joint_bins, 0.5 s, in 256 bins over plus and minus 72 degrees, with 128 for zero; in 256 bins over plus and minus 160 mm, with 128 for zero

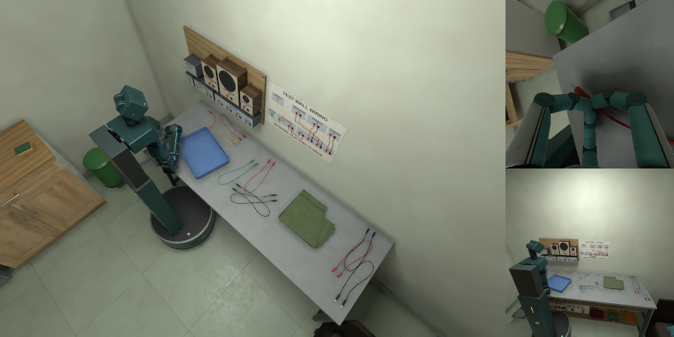R joints -36 -2 120 75 -101 116, 185 302 20, -33 41 -85, 54 -66 -53, 0, tips 0 -5 134, 9 5 138, -9 5 138. Torso joints 555. Base. Camera -214 -1031 1620, 38 35 -86, 67 -74 0

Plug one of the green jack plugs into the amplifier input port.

130 129 130 129 126 130 40 128 112 135 145 138 139 110 139 139 128 128 128 128
